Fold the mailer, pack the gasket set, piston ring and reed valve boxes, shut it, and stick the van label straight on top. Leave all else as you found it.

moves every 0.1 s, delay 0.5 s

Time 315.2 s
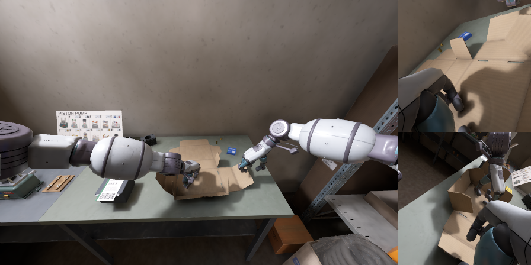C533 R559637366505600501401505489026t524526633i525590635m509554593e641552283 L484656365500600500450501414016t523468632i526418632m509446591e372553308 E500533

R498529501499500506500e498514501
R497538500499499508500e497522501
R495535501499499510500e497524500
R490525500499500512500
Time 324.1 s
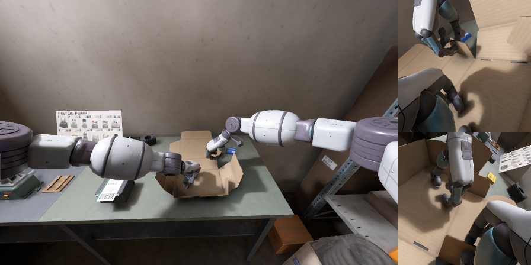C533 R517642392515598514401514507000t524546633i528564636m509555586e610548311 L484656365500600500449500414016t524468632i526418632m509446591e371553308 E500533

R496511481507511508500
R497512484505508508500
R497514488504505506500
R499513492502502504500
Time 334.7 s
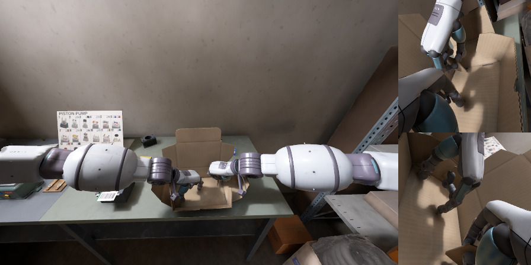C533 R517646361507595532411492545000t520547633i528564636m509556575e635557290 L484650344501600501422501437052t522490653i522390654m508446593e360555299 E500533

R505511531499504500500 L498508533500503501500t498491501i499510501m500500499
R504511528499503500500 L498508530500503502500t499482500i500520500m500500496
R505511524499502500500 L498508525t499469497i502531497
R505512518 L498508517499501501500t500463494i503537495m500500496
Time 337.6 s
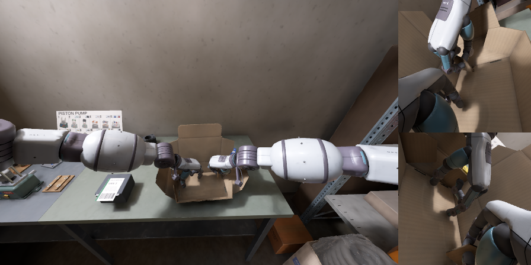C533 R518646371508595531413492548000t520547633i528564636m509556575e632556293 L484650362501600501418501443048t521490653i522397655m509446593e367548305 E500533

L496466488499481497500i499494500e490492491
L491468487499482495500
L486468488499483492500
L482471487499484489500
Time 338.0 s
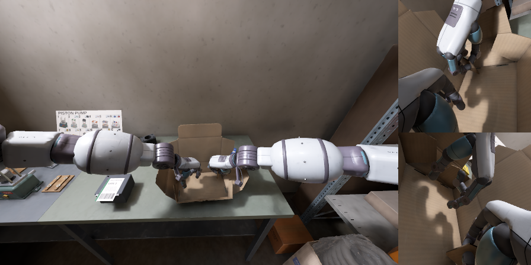C533 R518646370508595530413492548000t521547633i528564636m509556575e632555293 L484642357500600500432500427044t521487654i522401655m509446593e363548301 E500533

R500509499498500500500 L480472487498485488500
L480473487498486487500
L481472487499485487500e473498467
L481473487499485487500
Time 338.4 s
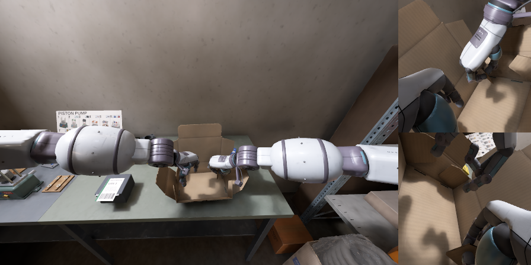C533 R518646370508595530413492548000t521547633i528564636m509556575e632555293 L481628352506600500454503411051t521491654i521394655m509446593e356547296 E500533

L483476489499487489500
L489487494499493494500
L496496498499498498500
L501501501
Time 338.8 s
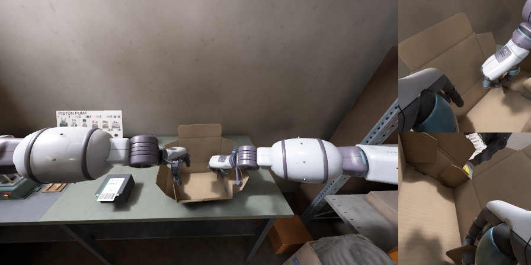C533 R518646370508595531413492548000t521547633i528564636m509556575e632555293 L475615347523597501474507404051t521491654i521393655m509446593e345547283 E500533

hold
L501501501500500500500
L500501501
Li500498499
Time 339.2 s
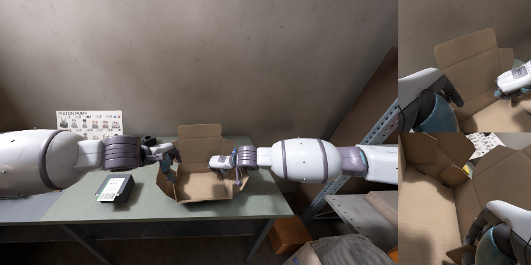C533 R518646371508595531413492548000t520547633i528564636m509556575e632556293 L469607343535594505490509401051t521491654i521393655m509446593e339547275 E500533

Lt500510500i501487497m499497509
Lt500527496i504474492m498478533
Lt498542487i507457482m497434546
Lt501540481i507461480m498411530
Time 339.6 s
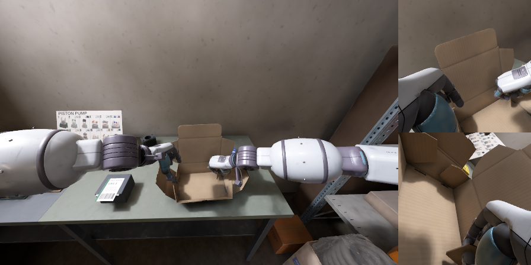C533 R518646370508595531413492548000t521547633i528564636m509556575e632556293 L470607343535594505490509401051t521491654i521393655m509446593e339547275 E500533

Lt499528482m499423508
Lt500514487i503488491m500458494
Lt500505493m500478493
Lt501502496
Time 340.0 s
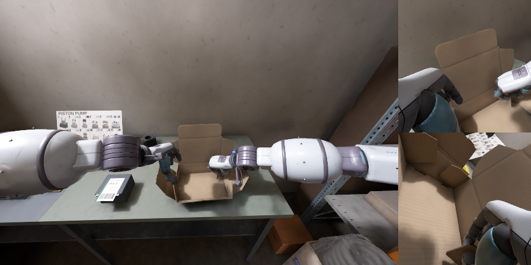C533 R518646370508595531413492548000t521547633i528564636m509556575e632556293 L469607343535594505490509401082t521508652i523375650m507436615e339547275 E500533

Li500500501m500496499
L500505500500497497500t500496502i500504504m500505504
L499512499500494491500t500493507i500508507m500509508
L498518498499491487500t500490509i500510509m500511509
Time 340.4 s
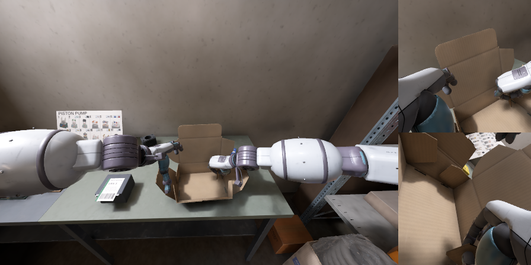C533 R518646370508595531413492548000t521547633i528564636m509556575e632556293 L470607343535594505490509401119t521543632i530341631m505348635e339547275 E500533

L496520498499490485500t500489510i500511510m500510509
L497520498500489485500t500492506i500505504m500505504
L498520498500490485500t500499502i500505504m500503503
L499519498500490486500t500501499e495520486
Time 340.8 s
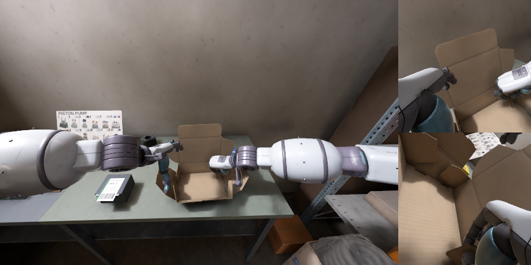C533 R518646370508595531413492548000t521547633i528564636m509556575e631556293 L470608343537593506492509401119t521542632i530342633m505344635e338550273 E500533

L499520498500490486500t500501499e496520487
L499515498500492489500t500499500e498516490
L499509499500496494500
Li500501500
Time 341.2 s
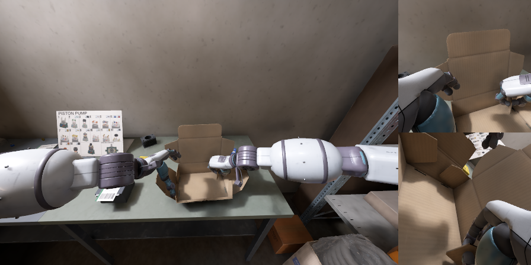C533 R518646370508595531413492548000t521547633i528564636m509556575e632556293 L469615342554584511508508401119t521531642i530353642m505354644e335559266 E500533

Lt500499501i500503501m500501500
L501501501t500498501i500500499m501500500
Li500499500
hold
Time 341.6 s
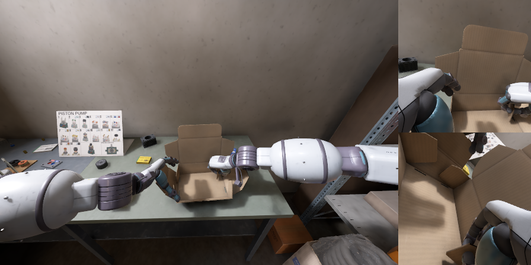C533 R518646370508595531413492548000t521547633i528564636m509556575e632556293 L469621341565574518520506402119t521531642i530355644m505355645e334565262 E500533

L500501502
hold
Lm499500500
hold
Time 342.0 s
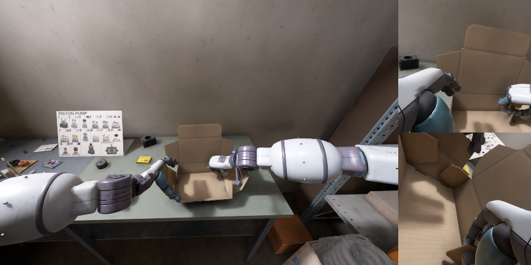C533 R518646370508595531413492548000t521547633i528564636m509556575e632556293 L469621341566573518521506402119t521529643i530357644m506355645e334565262 E500533

hold
L501514502502500500500t500502499i500499499m500498499
L501528502505500501500t500505497i500496496m500496496
L501538501507499502500
L502535502507499501500t500504498e506524501
L506529503506497501500
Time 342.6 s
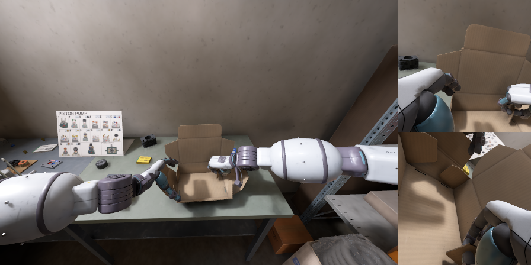C533 R518646370508595531413492548000t521547633i528564636m509556575e632556293 L470621341566573518521506402119t521528643i530355644m506355645e334565263 E500533

L510522505504495501500
L516512506502493501500
L519506508500491500500
L519501510498489499500
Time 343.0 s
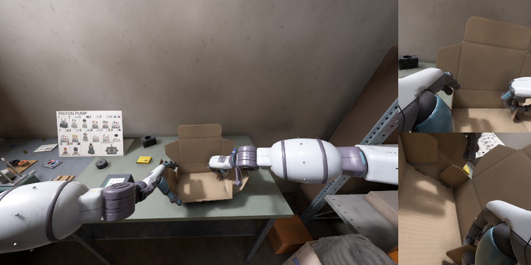C533 R518646370508595531413492548000t521547633i528564636m509556575e632556293 L470632342564573524521513403119t522530642i530352641m505351642e336574262 E500533

L518500511497488499500m501499500e525516527
L514501511494489498500e521510524
L511504508491492497500e515505518
L505504505493496497500m500500501e508502509
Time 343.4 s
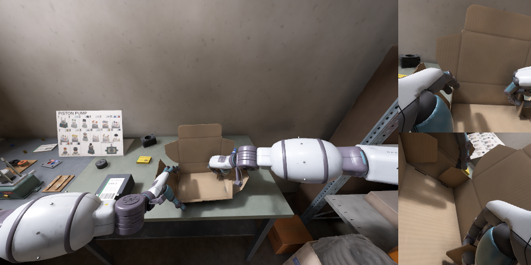C533 R518646370508595531413492548000t521547633i528564636m509556575e632556293 L474638344562572532528518406119t521534640i530351640m505351641e342583268 E500533

hold
hold
L500503502498500500500i497501501
hold
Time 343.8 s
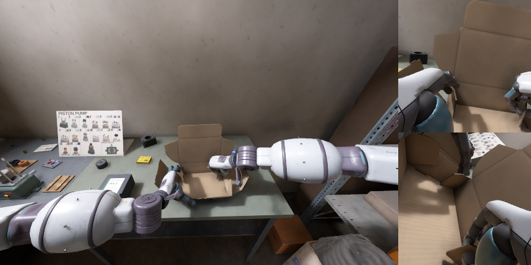C533 R518646370508595531413492548000t521547633i528564636m509556575e631556293 L480639348559572536542511410119t521534640i530351640m506350641e350588277 E500533

Lm500501500
Li496501501
L498503502i498505503m500505503
L496503504497500499500i498508506m500508506
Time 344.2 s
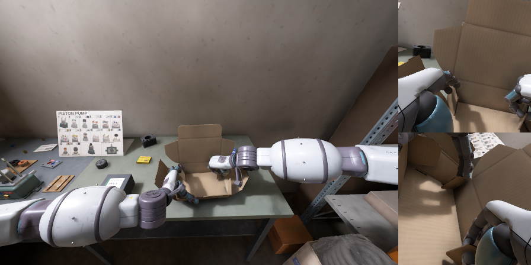C533 R518646370508595531413492548000t521547633i528564636m509556575e632556293 L481639348559573535544507411119t521534640i532350640m506350642e351588278 E500533

L495502506496500498500i498511508m500511508
L494502507495500498500i497513508m500512508
L493502507i497513508m500512507
L493502506i496514507m500512505
L494503506m501506502
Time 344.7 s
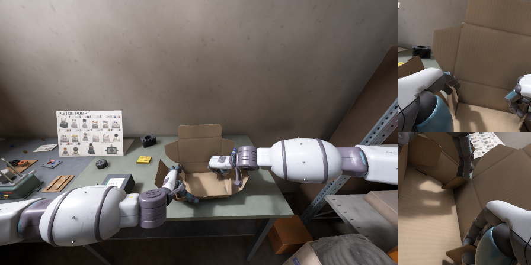C533 R518646370508595531413492548000t520547633i528564636m509556575e632556293 L481639349559573535544507410119t521534640i533353643m506354645e351587278 E500533

L494503506i496509503m501505501
L495504506i496505501m501501500
L496506506496500498500t500497502i496503501m501500501
L497508505t500495503i496503501m501500500
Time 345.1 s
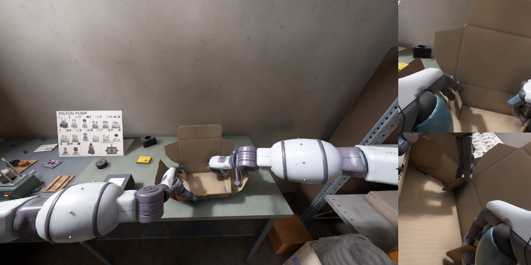C533 R518646370508595531413492548000t521547633i528564636m509556575e632556293 L479637351560573533544505410119t521534640i534364651m505368654e349585277 E500533

hold
Lt499494502i495504501m501502500
Lt499493502i495506501m501503500
Lt499492502m501503500
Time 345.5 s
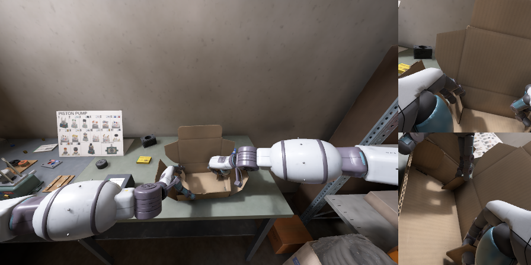C533 R518646370508595531413492548000t521547633i528564636m509556575e631556293 L477637352560573533544504410119t522533641i534372654m505374654e348585277 E500533

Lt499493503i495506501m501503500
L500506502496500499500t499494503i495505501m501503500
L500506502t499494503i495506501m501503501
L500507502498500500500t500494503i495506501m501504501
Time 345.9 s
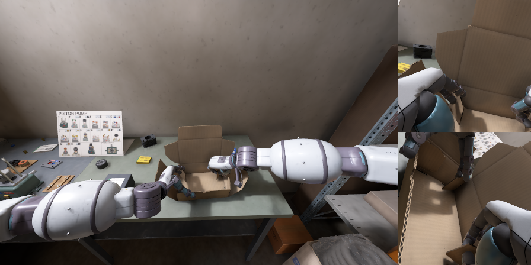C533 R518647370508595531413492548000t521547633i528564636m509556575e631556293 L477637353560573533544504410119t522527643i535375655m505376654e348585276 E500533

L500509501501500501500t500493503i495507501
L501510501502500502500t499494502m501504500
L501509501501501501500t499494502i496507501
L501508501t499493502i496507501m501504500
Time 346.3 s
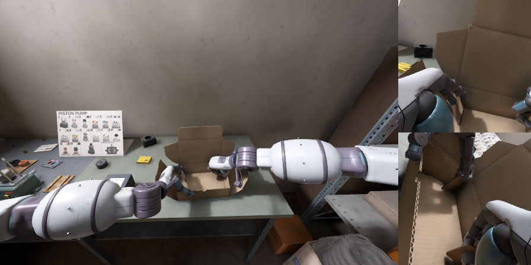C533 R518647370508595531413492548000t521547634i528564636m509556575e632556293 L477637353560573532544503410119t522522646i534378656m505377654e348584276 E500533

L500507501499500500500t499493502i496508501e500498502
Lt498492502m501504501e501499503
Lt497489502i496511500m501507500
Lt497490502
